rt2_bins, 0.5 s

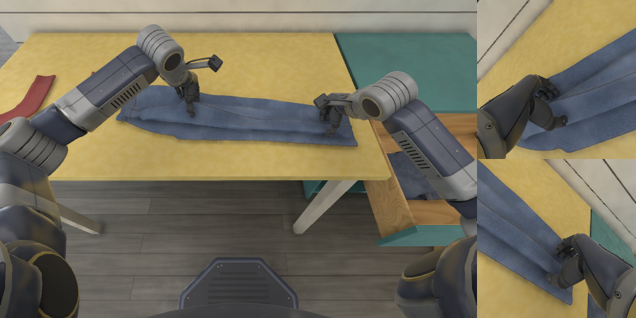R 519 -254 830, 0 0 -100, 100 -1 0, 44, tips 15 17 124, 21 76 126, 3 77 126, -13 77 122, -28 78 109. L 581 134 842, -17 0 -98, -98 0 17, 51, tips 15 -14 124, 21 -80 126, 4 -80 125, -13 -80 122, -28 -83 109. Base. Head 0 58. Camera 103 0 1313, 53 0 -85, 0 -100 0

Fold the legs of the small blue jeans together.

0 128 128 127 128 128 128 159 128 135 127 128 125 128 129 126 128 128 126 128 128 126 128 128 128 127 128 128 128 139 129 122 128 128 131 128 128 129 128 128 130 128 128 129 128 128 128 128 128 128
